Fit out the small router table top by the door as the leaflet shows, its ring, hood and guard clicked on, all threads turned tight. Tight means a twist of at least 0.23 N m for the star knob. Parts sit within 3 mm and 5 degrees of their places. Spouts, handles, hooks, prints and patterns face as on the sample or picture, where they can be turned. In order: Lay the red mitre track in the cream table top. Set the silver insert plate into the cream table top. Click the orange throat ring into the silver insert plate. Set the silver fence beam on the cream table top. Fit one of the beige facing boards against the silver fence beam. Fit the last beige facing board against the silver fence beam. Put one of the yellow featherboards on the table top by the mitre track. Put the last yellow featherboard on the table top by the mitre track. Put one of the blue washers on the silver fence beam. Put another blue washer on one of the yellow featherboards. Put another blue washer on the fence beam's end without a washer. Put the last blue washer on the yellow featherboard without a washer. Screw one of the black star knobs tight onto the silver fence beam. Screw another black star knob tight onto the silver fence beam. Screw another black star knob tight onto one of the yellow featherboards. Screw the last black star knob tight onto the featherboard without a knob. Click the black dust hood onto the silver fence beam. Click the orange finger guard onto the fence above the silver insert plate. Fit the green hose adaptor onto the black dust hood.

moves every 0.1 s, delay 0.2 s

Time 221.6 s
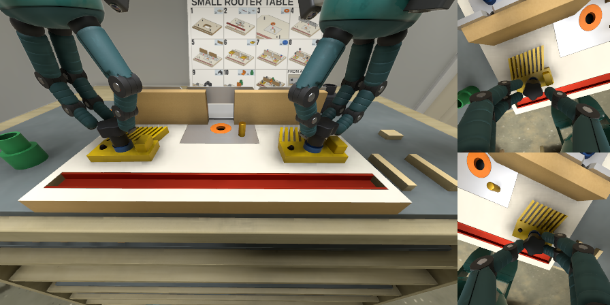C537 R529522294499600500595500532025t500478645i512521646m488520646e603473287 L462521294499600499596500473034t500526645i512475647m488475647e390445282 E500538

R501500500500559501500e501501499 L500500501501440500500e500498500
R500500499500560500500 L500499500501440500500
R500500499499560500500 L500499500501441500500
R500500500499559501500 L499500500500441500500e500497499
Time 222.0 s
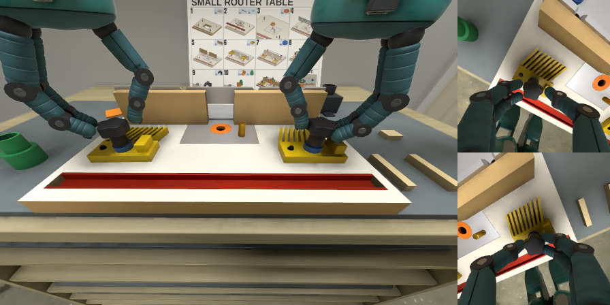C537 R529523294499600500585501447025t500478645i512520646m488520646e603475286 L461521295499600499581502559034t500526645i512475647m488475647e391444282 E500538

R500500499500559501500e503494499 L499500500500440500500
R500500499500560500500e503489500 L499500500500440500500
R500500499500560500500 L500500499500440500500
R500500499500560500500 L500501499500440500500
